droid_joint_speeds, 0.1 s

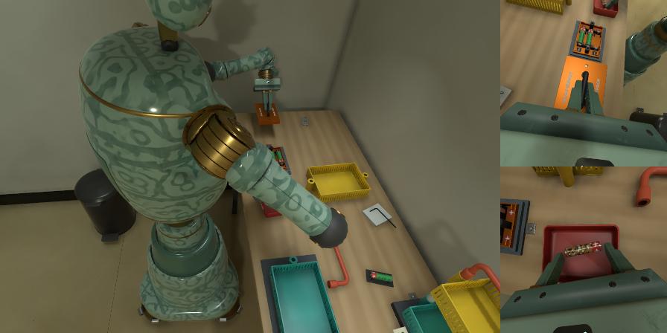R joints 50 40 -108 127 38 -106 -39, 304 -152 24, 50 -4 -86, -8 -100 0, 76. L joints 49 21 -21 57 121 -136 130, 511 212 125, -26 -60 -75, -91 41 -1, 9. Torso joints 389. Base. Camera -148 -610 861, 40 56 -73, 85 -53 7

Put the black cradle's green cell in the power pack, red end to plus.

[0.00, 0.13, 0.26, 0.30, 0.43, -0.37, 0.22, 0.31, 0.00, 0.00, 0.00, 0.01, 0.00, 0.00, 0.00, 1.00, 0.000, 0.000, 0.000, 0.00]
